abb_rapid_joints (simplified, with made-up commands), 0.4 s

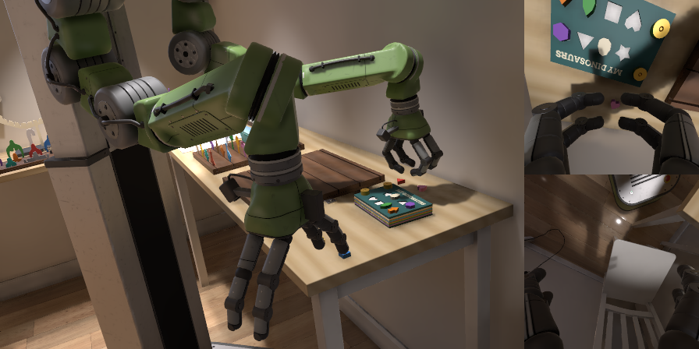R joints 27 -31 87 49 131 133 31, 414 -368 120, 0 0 -100, 29 96 0, 126, tips 19 -94 133, 18 94 134, -18 95 134, -18 -94 134. L joints 0 -13 67 40 31 -110 -2, 522 219 41, 6 8 -99, -80 60 0, 20, tips 19 19 131, 18 -17 130, -18 -18 130, -18 17 130. Torso joints 732. Base. Camera 593 -839 454, -36 87 -34, 93 33 -16
T_ROB_R: MoveAbsJ [27.0,-31.4,86.8,49.5,131.3,132.7,31.1], v10, fine, tool0;
T_ROB_R: g_MoveTo 126.1;
T_ROB_R: Set_thumb [18.7,-93.7,133.2];
T_ROB_R: Set_index [18.4,94.0,134.0];
T_ROB_R: Set_middle [-18.4,94.6,133.8];
T_ROB_R: Set_ring [-18.4,-93.8,133.6];
T_ROB_L: MoveAbsJ [0.3,-13.0,67.4,39.5,31.0,-110.1,-1.6], v10, fine, tool0;
T_ROB_L: g_MoveTo 19.9;
T_ROB_L: Set_thumb [18.8,18.5,131.0];
T_ROB_L: Set_index [18.4,-17.4,130.2];
T_ROB_L: Set_middle [-18.4,-17.7,130.3];
T_ROB_L: Set_ring [-18.4,17.4,130.1];
Set_torso [731.6];
Set_base [0.0,0.0,0.0];

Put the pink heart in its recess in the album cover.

T_ROB_R: MoveAbsJ [27.1,-31.6,86.8,49.6,131.3,132.6,31.0], v10, fine, tool0;
T_ROB_R: Set_thumb [18.7,-93.6,133.2];
T_ROB_R: Set_index [18.4,93.6,133.6];
T_ROB_R: Set_middle [-18.4,93.7,133.7];
T_ROB_R: Set_ring [-18.4,-94.1,133.5];
T_ROB_L: MoveAbsJ [6.4,-3.1,59.3,32.8,27.5,-104.2,3.9], v200, fine, tool0;
T_ROB_L: g_MoveTo 20.0;
T_ROB_L: Set_thumb [18.8,18.7,131.0];
T_ROB_L: Set_index [18.4,-17.9,130.4];
T_ROB_L: Set_middle [-18.4,-18.3,130.5];
T_ROB_L: Set_ring [-18.4,17.8,130.2];
